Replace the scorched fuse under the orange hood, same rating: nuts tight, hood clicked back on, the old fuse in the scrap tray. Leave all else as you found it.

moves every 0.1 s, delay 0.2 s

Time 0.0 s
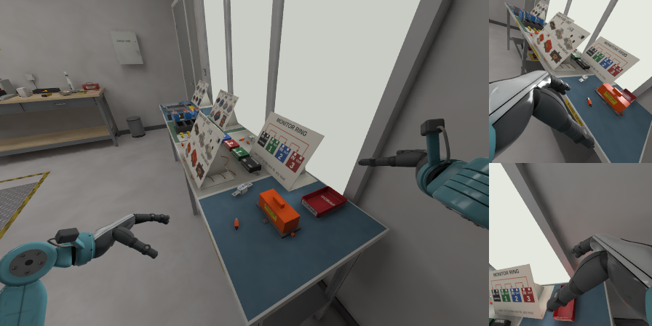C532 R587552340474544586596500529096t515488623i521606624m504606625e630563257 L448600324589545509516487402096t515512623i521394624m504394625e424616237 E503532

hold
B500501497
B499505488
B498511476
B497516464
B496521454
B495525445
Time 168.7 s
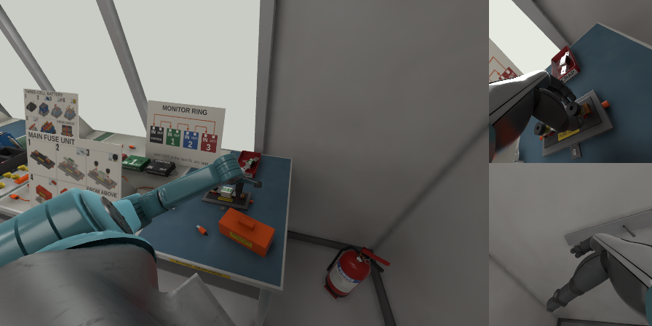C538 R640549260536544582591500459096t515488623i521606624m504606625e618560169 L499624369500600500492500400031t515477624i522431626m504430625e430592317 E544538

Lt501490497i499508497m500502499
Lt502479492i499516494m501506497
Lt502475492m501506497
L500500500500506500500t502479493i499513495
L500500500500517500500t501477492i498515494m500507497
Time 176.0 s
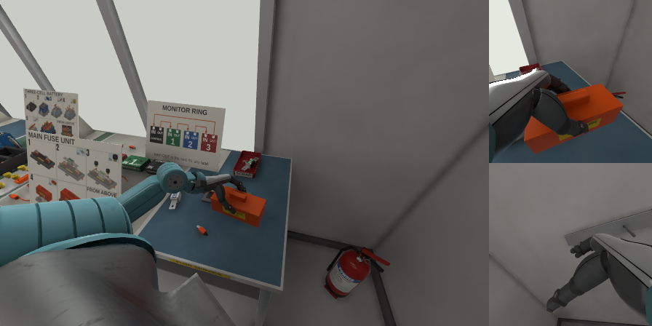C538 R640549260536544582591500459096t515488623i521606624m504606625e618560169 L498611348559576473459500409063t516491625i520413626m504413625e407591290 E544538

L481496540501492501500t501466494i500520498m500515498
L485497532501493501500t501469495i500518499m500514498
L489497523500495500500t501471495i500517499m500513498
L494498512t501472496i500516499
L498499504
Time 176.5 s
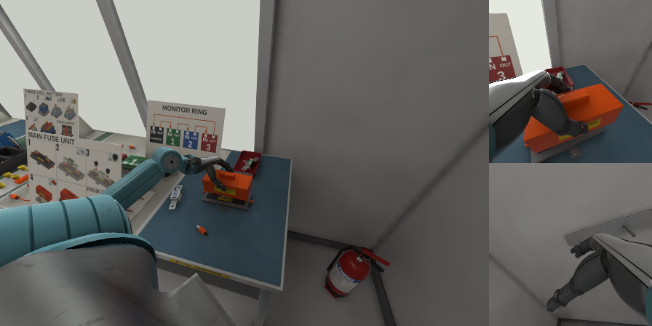C538 R640549260536544582591500459096t515488623i521606624m504606625e618560169 L488609369562577482472500404064t515492625i521413626m504413625e408588298 E544538

Lt502469495i499518499
Lt502467495i499519499m500514498
Lt502465494i499521498m500515498
hold
Lt503463492i500523497m501516497
hold
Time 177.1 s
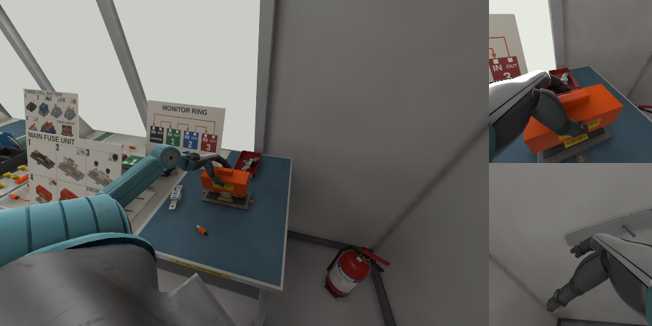C538 R640549260536544582591500459096t515488623i521606624m504606625e618560169 L486609372562576483474500403064t515492624i520413626m504413625e408587299 E544538

hold
L500507499501500500500t502464493i500521498m500515498
L499515498
L499522498501500499500t502466494i499519498m500514498
L500524499t502467495
L500523500t502468495i500518499m501513498
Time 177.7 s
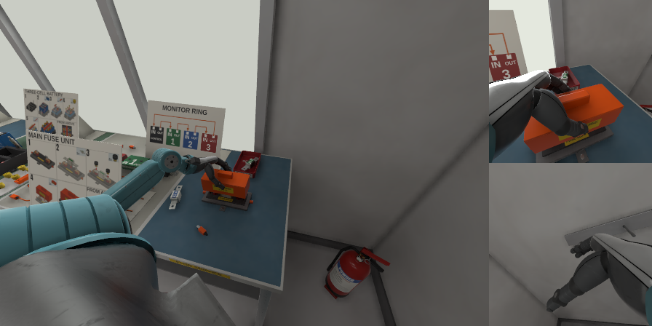C538 R640549260536544582591500459096t515488623i521606624m504606625e618560169 L486613372562576484474501403064t515492624i521414626m504413625e409589298 E544538

L500519500t502469495
L500511500i500517499
L500504500t502468495i499518499
Lt502467495i499519499m500514498
hold
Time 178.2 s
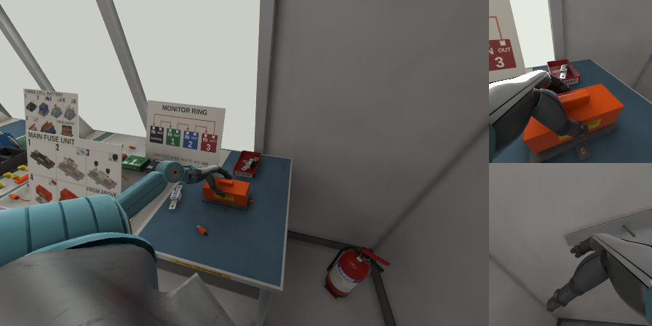C538 R640549260536544582591500459096t515488623i521606624m504606625e618560169 L486622372563576484474501403064t515492624i521413626m504413625e411592295 E544538

Lt503466494i500520498
L500500500t503463493i500521498m500515498
L500503500t503462492i500522497m500516497
L500505500
L500505500
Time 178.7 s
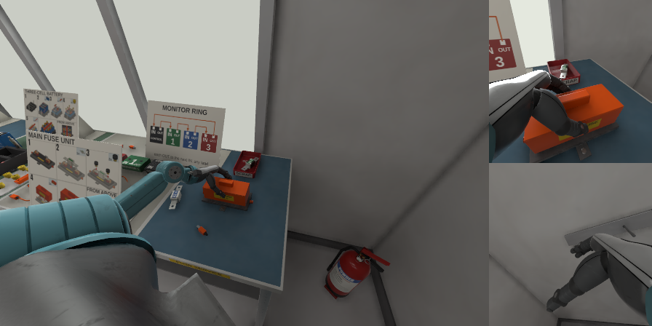C538 R640549260536544582591500459096t515488623i521606624m504606625e618560169 L486623372563576484474501403064t515492624i521414626m504413626e411592295 E544538

L500505500
L500507499t502465494i499520498m501514498
L500509499
L500510499t500467494i499518498m500513498
L500512499
